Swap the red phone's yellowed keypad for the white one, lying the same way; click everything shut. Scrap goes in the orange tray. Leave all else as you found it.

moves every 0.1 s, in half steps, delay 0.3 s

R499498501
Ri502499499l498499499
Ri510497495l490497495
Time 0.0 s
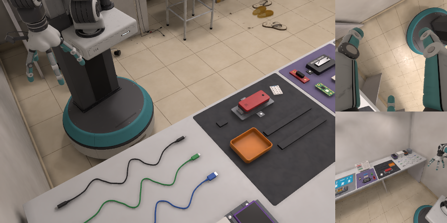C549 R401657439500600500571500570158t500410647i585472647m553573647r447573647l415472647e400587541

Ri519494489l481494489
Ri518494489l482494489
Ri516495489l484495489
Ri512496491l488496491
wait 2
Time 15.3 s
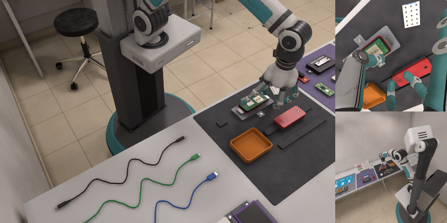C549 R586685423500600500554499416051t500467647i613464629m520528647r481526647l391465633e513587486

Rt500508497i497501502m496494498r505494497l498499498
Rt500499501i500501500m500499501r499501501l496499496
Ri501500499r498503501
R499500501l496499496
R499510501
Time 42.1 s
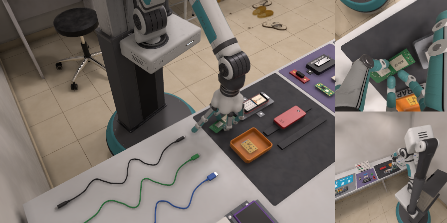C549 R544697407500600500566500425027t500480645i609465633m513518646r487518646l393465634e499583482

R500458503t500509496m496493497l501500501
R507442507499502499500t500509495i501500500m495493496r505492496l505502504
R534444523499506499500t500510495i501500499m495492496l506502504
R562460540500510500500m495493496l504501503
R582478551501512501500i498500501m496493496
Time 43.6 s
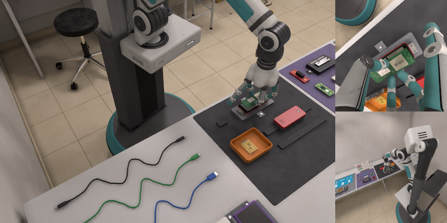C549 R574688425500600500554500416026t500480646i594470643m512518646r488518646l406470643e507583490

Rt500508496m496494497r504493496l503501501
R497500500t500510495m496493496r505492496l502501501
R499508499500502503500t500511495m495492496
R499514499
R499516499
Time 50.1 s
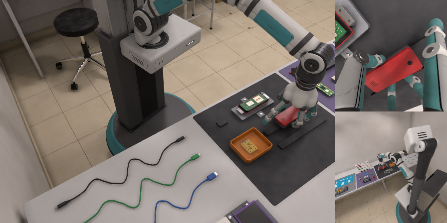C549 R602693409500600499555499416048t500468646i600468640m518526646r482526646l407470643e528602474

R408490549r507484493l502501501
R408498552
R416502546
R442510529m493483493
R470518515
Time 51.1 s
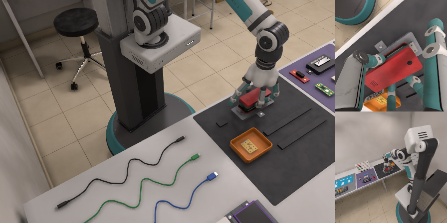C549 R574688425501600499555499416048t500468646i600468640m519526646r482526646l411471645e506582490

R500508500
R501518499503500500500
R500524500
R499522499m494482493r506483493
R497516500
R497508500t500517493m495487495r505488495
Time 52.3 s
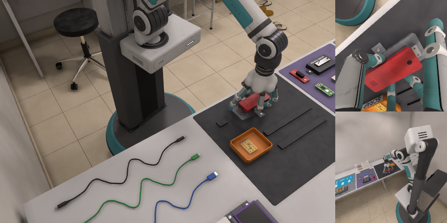C549 R574693425500600501555500416051t500465646i600468640m519527647r481527646l411471645e509584488

hold
Rt500499500
Ri505498496m501501500r499501500l490497495
Ri509497493m501501500l487496492
Rt500499500i507498494l484494489
Ri505499496r499501500l486495489
Ri506498495l489496492
Ri506498494l493498494
R497496500i505498495
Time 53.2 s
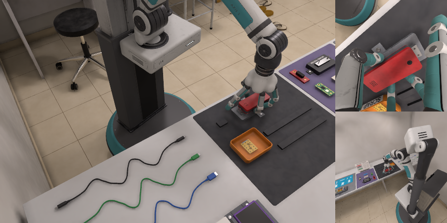C549 R574694425500600501555500416057t500463646i605466636m521530647r479529646l399468639e509584488

R497486500
R496474501
R497468503497502500500
R497468503
R497478503l499500500
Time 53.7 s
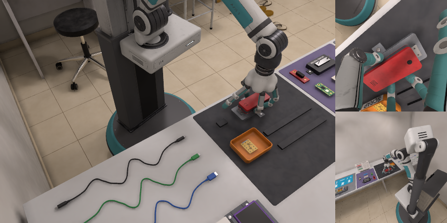C549 R574693425500600501555500416059t500463646i612464630m522530647r478530646l388464630e508584488

R497488500
hold
hold
Rt500501500m499498500r500499500
Rt500504500m497496500r502497500
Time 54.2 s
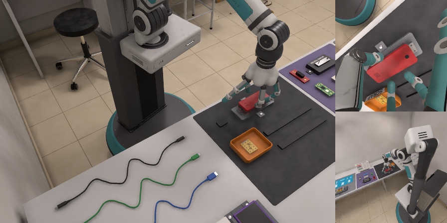C549 R574687426500600499554500416059t500463646i612463629m522530647r478530646l387463629e506582490

Rt500508500m495493500r504494500
Rt500510500m494491500r506492500
Rt500511500m493491500r507491500
Rt500507500m497496499r506492500
Rt500504500m497496499r503496500
Rm500499500
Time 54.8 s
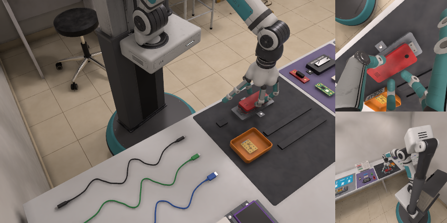C549 R574687426500600499554500416038t500473646i612463629m515521647r483523646l387464629e506582490

Rt500508496i498501502m495493497r504495497l502500501
Rt500501500i501500500m500500501r500499500l500499500
Rt500503499i500500501m498497499r502497499l501500500
Rt500511495i496501504m494492495r506491495l504501503
Rt500498501i499500500m500501500r499501501l500501500
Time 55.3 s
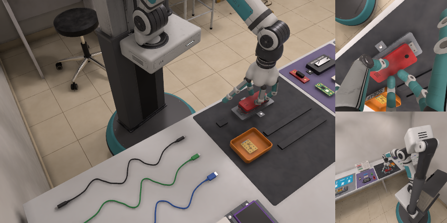C549 R574687426500600499554500416024t500481645i612464630m512516645r488517645l388464630e506582490

R497506500t500504498i499500501m497496498r503497498l499500499
R497514500t500493504i504499497m504505503r497505503
R497520500r498503502l496499496
R497520500t500495503i503499497
R497528500t500495502m502504502
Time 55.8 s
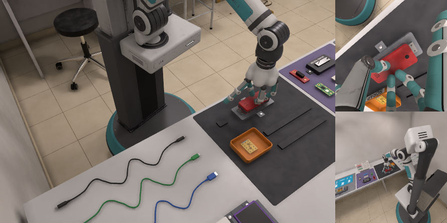C549 R574688426500600499554500416016t500484644i609464632m509513644r490513644l392465634e506582490

R497534500t500494503m503504503r497504503
R499534501t500493504i502499498m503505503
R499532501t500494503m503504502l495498495
Rt500500501i500500499m499500500r500499500l497498497
Rt500505498i496501504m497496498r503496498l500499500
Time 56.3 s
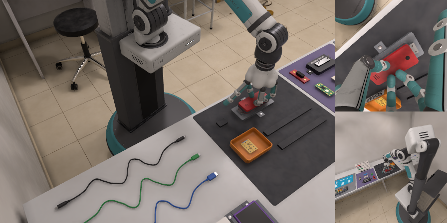C549 R574689426501600499554499416019t500483644i611464631m510514644r490514644l392465634e507583489

R499530501t500507497i495502505m496495497r504494497
R499516501t500503499i499501501m498498499r502498499l499500499
R496496501t500494503i502499498m503505503r497505503l497499497
R496466501t500484506i504499497m508512505r492512505l496499496
R496438501t500480505m511515504r489515504l494498494
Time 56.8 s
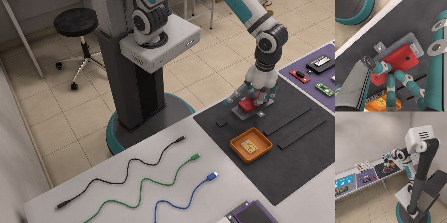C549 R574690425501600499554499416009t500488641i608465634m508510642r492510642l392465634e507583489

R491416511t500484502i504499496m510513502r490514502l495499495
R483410523t500488501m509511501r492512501
R474410537t500489500m507510500r493510500l498500498
R469420545t500491500m506508500r494508500l498499498
R471442539t500495500l495498496
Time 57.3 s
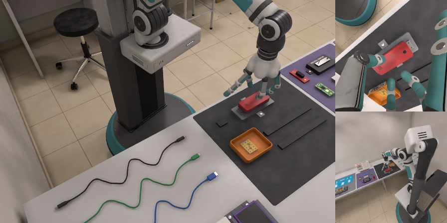C549 R572674428500600499554499416052t500466647i612464630m520527646r480527646l391465633e502579495

R480464525
R490484510l496499496
Rl498499498
R497498500
hold
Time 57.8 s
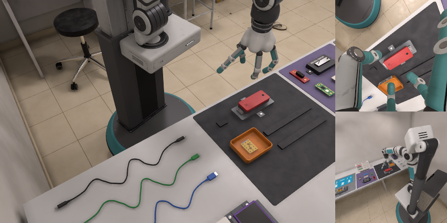C549 R567661436500600499554499416070t500457647i613464629m525535646r475535646l389464631e494576503

hold
hold
hold
hold
hold
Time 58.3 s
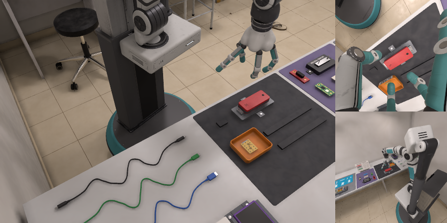C549 R567660436500600499554499416070t500457647i613464629m525535646r475535646l387463629e493576503

hold
hold
hold
hold
hold
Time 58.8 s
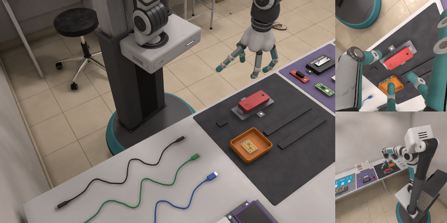C549 R567661436500600499554500416070t500457647i613464629m525535646r475535646l387463629e493576503

done
